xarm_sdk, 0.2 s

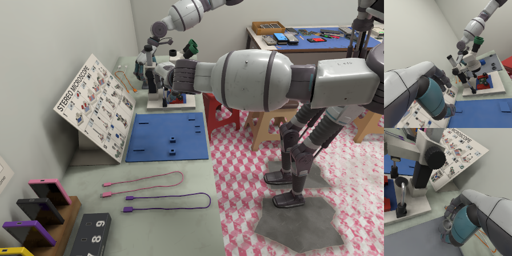R 918 -191 858, 0 0 -100, 77 64 0, 41, tips 21 27 153, 33 89 154, 9 89 155. L 786 238 1026, 21 -37 -91, -45 79 -42, 47, tips 21 -24 153, 34 -92 155, 9 -92 154. Base. Camera 718 980 1478, -3 -76 -65, -100 4 -1
right.set_servo_cartesian([918.4, -191.4, 858.2, 179.8, -0.1, 129.8])
right.set_gripper_position(296)
right.move_thumb(21.2, 27.2, 153.3)
right.move_index(33.3, 89.1, 154.4)
right.move_middle(9.1, 88.9, 154.6)
left.set_servo_cartesian([786.2, 238.4, 1025.7, -154.9, 0.0, -150.1])
left.set_gripper_position(336)
left.move_thumb(21.1, -24.3, 152.9)
left.move_index(34.0, -92.0, 155.0)
left.move_middle(9.4, -91.7, 154.4)
base.move(0.0, 0.0, 0.0)

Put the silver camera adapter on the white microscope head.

right.set_servo_cartesian([918.5, -191.4, 849.2, 179.8, 0.0, 129.7])
right.move_thumb(21.0, 27.1, 153.4)
right.move_middle(9.1, 89.1, 154.6)
left.set_servo_cartesian([785.8, 238.3, 1025.3, -154.9, 0.0, -150.1])
left.move_thumb(21.0, -24.4, 152.9)
left.move_index(34.0, -92.6, 155.0)
